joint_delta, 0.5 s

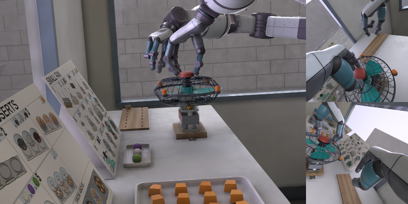R joints 132 70 -89 101 124 -46 -37, 774 -287 206, 18 29 -94, 52 79 34, 10, tips 22 37 153, 24 80 155, 8 54 93. L joints 151 30 -99 118 74 -69 73, 667 -78 217, 1 0 -100, -93 36 -1, 42, tips 22 -26 153, 33 -88 154, 9 -88 154. Torso joints 278. Base. Camera 707 1263 386, 5 -98 -20, -100 -4 -5

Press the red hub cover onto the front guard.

R500500500500500500500501t500500500i500500500m500500500 L497501498502495501502485t501491499i499505499m500504499 B500500500
